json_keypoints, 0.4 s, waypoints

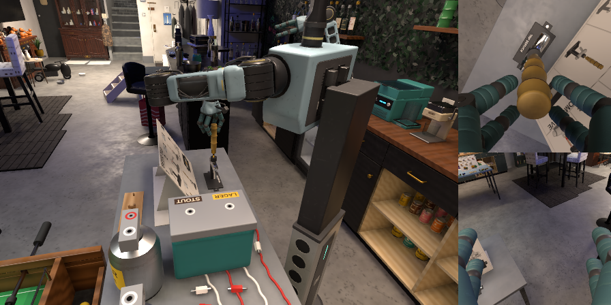R 433 -399 638, 83 44 -35, 45 -89 -7, 112, tips 19 -66 131, 19 66 131, -19 66 131, -19 -66 131. L 406 78 264, 0 0 -100, -2 100 0, 33, tips 19 25 131, 19 -24 131, -19 -24 131, -19 24 131. Base. Camera -353 790 735, 59 -65 -49, -72 -69 4
{"right": {"points": [334.2, -452.0, 680.4, 403.8, -340.3, 642.6, 462.6, -457.8, 633.5], "thumb": [18.6, -65.8, 131.2], "index": [18.6, 65.7, 131.2], "middle": [-18.6, 65.7, 131.2], "ring": [-18.6, -65.7, 131.2]}, "left": {"points": [406.0, 78.1, 384.4, 405.7, 104.6, 264.4, 406.6, 51.7, 264.4], "thumb": [18.6, 24.6, 131.4], "index": [18.6, -24.5, 131.4], "middle": [-18.6, -23.8, 131.3], "ring": [-18.6, 23.7, 131.0]}, "base": [0.0, 0.0, 0.000]}

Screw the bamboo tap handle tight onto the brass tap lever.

{"right": {"points": [334.2, -451.9, 680.3, 403.9, -340.3, 642.5, 462.7, -457.8, 633.5]}, "left": {"points": [397.0, 93.6, 384.9, 373.8, 106.6, 264.9, 419.9, 81.1, 264.8], "thumb": [18.6, 24.4, 131.4], "index": [18.6, -24.2, 131.3], "middle": [-18.6, -24.2, 131.4], "ring": [-18.6, 23.8, 130.9]}, "base": [0.0, -0.1, 0.000]}
